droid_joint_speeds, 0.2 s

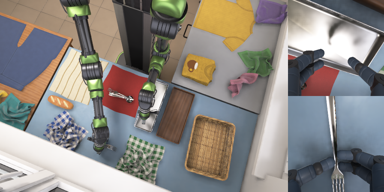R joints -29 44 37 -25 -48 -139, 697 77 1, 0 0 -100, -100 1 0, 3, tips 0 -10 128, 12 10 130, -12 10 130. L joints 4 -13 127 -7 -74 -170, 428 260 63, 0 0 -100, 97 26 0, 45, tips 0 31 146, 12 -30 147, -12 -30 147. Torso joints 586. Base. Camera 583 305 1268, -22 -8 -97, -36 93 1

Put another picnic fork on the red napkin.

[0.00, -0.04, 0.13, 0.03, -0.08, -0.05, 1.00, 0.000, 0.000, 0.000, 0.000, 0.000, 0.000, 0.000, 0.000, 0.000, 0.00, 0.00, 0.00, 0.00, 0.00, 0.00, 0.64, 0.000, 0.000, 0.000, 0.000, 0.000, 0.000, 0.000, 0.000, 0.000, 0.000, 0.000, 0.000, 0.00]
